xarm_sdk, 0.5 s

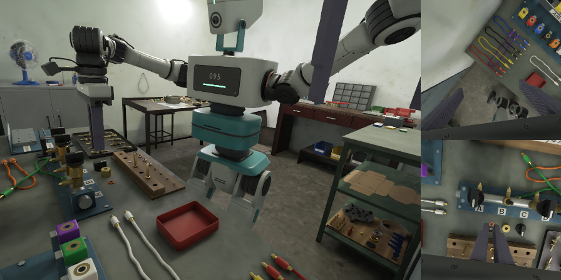R 535 -99 972, 0 -1 -100, -22 -98 1, 11. L 463 464 1175, 0 0 -100, 59 -81 0, 128. Base. Camera 811 461 1195, -78 -54 -32, -59 81 8
right.set_servo_cartesian([535.0, -99.4, 972.1, 179.6, -0.2, -12.7])
right.set_gripper_position(74)
left.set_servo_cartesian([463.4, 463.7, 1175.3, -179.9, -0.2, 36.1])
left.set_gripper_position(850)
base.move(0.0, 0.0, 0.0)

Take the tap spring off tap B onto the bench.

right.set_servo_cartesian([515.1, -61.1, 877.1, 179.8, 0.0, -12.6])
right.set_gripper_position(2)
left.set_servo_cartesian([463.7, 463.7, 1175.1, -179.9, -0.2, 36.1])
